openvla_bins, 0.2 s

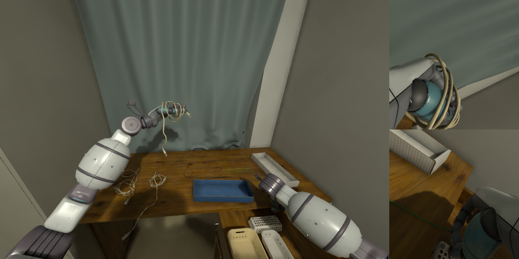R 455 442 702, 0 92 39, 99 -5 14, 0, tips 24 51 134, 29 65 135, 9 54 82. L -59 -107 647, 99 -13 -7, -1 39 -92, 0, tips 14 -49 154, 30 -58 153, 6 -62 155. Base. Head 0 23. Camera 769, 0 -92 -39

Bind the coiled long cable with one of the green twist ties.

128 124 126 128 128 128 0 128 128 128 128 128 128 128 129 127 128 128 128 128 128 128 0 128 128 128 128 128 128 128 128 128 128 128 128 128 128
